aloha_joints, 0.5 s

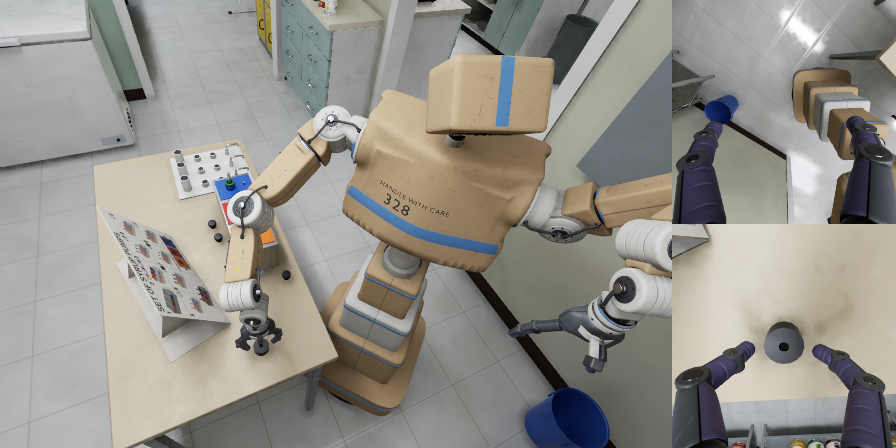R joints 60 25 -80 57 -71 -20 -17, 425 -274 39, 0 0 -100, -69 72 0, 60, tips 0 -39 146, 0 38 146. L joints -8 146 25 127 -54 46 -110, 286 333 443, 0 0 -100, 0 -100 0, 126, tips 0 74 146, 0 -74 147. Torso joints 591. Base. Camera 719 -4 1093, -60 -20 -78, -43 90 10
[-0.136, 2.554, 0.442, 2.210, -0.939, 0.810, -1.913, 1.00, 0.000, 0.074, 0.146, 0.000, -0.074, 0.147, 1.054, 0.430, -1.402, 0.994, -1.246, -0.356, -0.299, 0.48, 0.000, -0.039, 0.146, 0.000, 0.038, 0.146, 0.591, 0.000, 0.000, 0.000]

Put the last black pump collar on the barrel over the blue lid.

[-0.136, 2.553, 0.442, 2.210, -0.939, 0.809, -1.913, 1.00, 0.000, 0.075, 0.146, 0.000, -0.074, 0.147, 1.030, 0.393, -1.426, 0.905, -1.181, -0.340, -0.356, 0.37, 0.000, -0.030, 0.146, 0.000, 0.030, 0.147, 0.591, 0.000, 0.000, 0.000]
